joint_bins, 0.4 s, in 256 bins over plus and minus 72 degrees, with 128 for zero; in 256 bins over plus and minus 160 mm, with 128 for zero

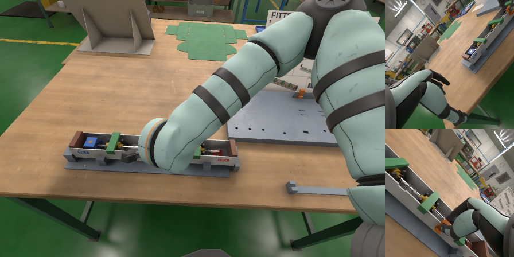R joints 112 42 -101 130 98 -108 173, 407 -79 54, 1 -2 -100, 92 -39 2, 0, tips 15 30 104, 14 48 105, 5 38 53. L joints 55 113 -50 128 111 -47 25, 423 338 132, 0 0 -100, -91 42 0, 48, tips 13 2 104, 12 -80 105, 5 -36 62. Torso joints 227. Base. Head -18 42. Camera 147 -25 463, 60 -23 -76, -30 -95 5

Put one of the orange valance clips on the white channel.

132 125 121 127 124 136 128 0 128 128 128 128 128 128 128 128 128 128 127 128 128 127 128 129 150 128 128 128 128 128 128 128 128 128 129 128 128 128 128 128
